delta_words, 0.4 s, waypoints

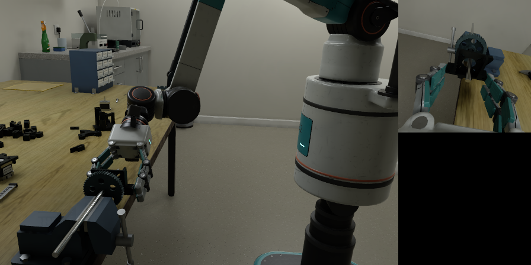R -152 304 587, -5 48 -88, -100 2 7, 81. Camera 362, 1 30 96, 100 -4 0

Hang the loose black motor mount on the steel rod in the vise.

R left 1 down 5 near 24 tipnear 3 close 8
